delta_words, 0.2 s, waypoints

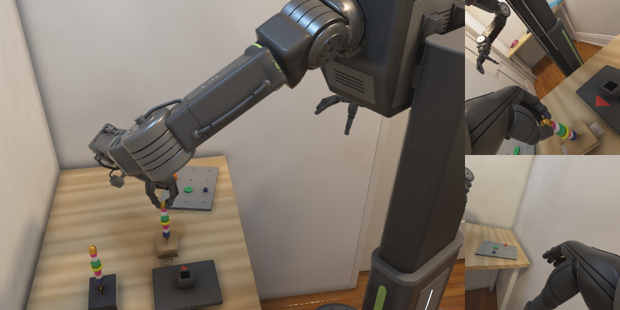R 272 676 1149, -49 86 -14, -76 -34 55, 81, tips 13 -10 103, 18 89 104, 3 90 105, -11 90 102, -24 88 86. L -172 736 873, 0 100 1, -98 0 -21, 7, tips 12 -29 105, 20 -49 105, 5 -49 105, -8 -36 47, -18 -35 43. Base. Camera 882, 0 57 82, 100 1 0

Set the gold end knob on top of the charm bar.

R right 0 tipaway 0t500500500 L left 1 up 1 away 4 cw 20 close 7t500488496i498507497m501504498r500500500l500500500 B500500500
